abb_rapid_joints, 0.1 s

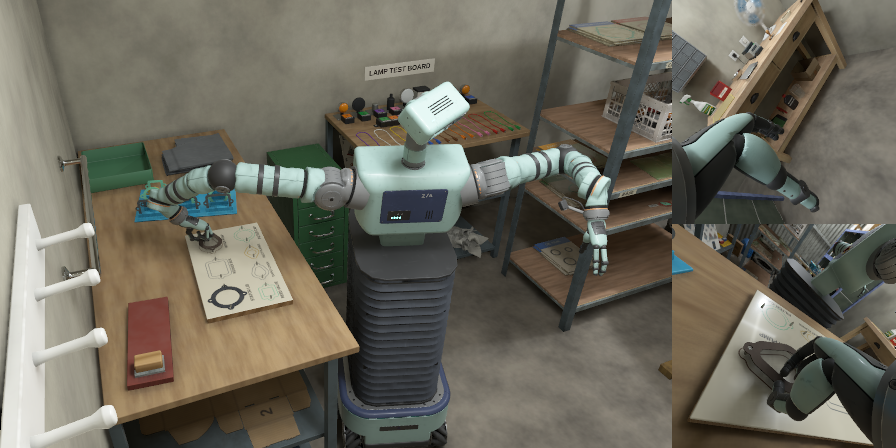R joints 6 105 -118 61 -12 108 -54, -57 -652 29, -9 3 -100, 11 99 2, 3, tips 15 27 91, 15 48 92, 5 38 54. L joints -49 70 70 133 108 -76 38, 322 458 178, 0 0 -100, -100 0 0, 81, tips 13 10 103, 18 -89 104, 3 -89 105. Torso joints 168. Base. Camera 1547 -346 1126, -84 7 -54, 8 100 1
T_ROB_R: MoveAbsJ [6.3,104.9,-118.1,60.7,-12.3,108.1,-53.7], vmax, fine, tool0;
T_ROB_R: g_MoveTo 3.4;
T_ROB_R: Set_thumb [14.9,26.9,90.6];
T_ROB_R: Set_index [15.3,48.2,91.9];
T_ROB_R: Set_middle [5.4,37.5,54.3];
T_ROB_L: MoveAbsJ [-48.8,70.5,70.3,133.0,108.3,-76.4,38.1], vmax, fine, tool0;
T_ROB_L: g_MoveTo 80.6;
T_ROB_L: Set_thumb [12.7,10.3,103.3];
T_ROB_L: Set_index [17.8,-89.0,104.3];
T_ROB_L: Set_middle [3.4,-89.5,105.3];
Set_torso [168.5];
Set_base [0.0,0.0,0.0];

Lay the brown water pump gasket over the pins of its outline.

T_ROB_R: MoveAbsJ [6.3,103.9,-117.9,60.0,-11.7,107.5,-53.1], vmax, fine, tool0;
T_ROB_R: g_MoveTo 0.0;
T_ROB_R: Set_thumb [15.3,31.8,88.5];
T_ROB_R: Set_index [15.9,44.1,89.8];
T_ROB_R: Set_middle [5.4,37.0,54.6];
Set_base [-0.1,0.0,0.0];
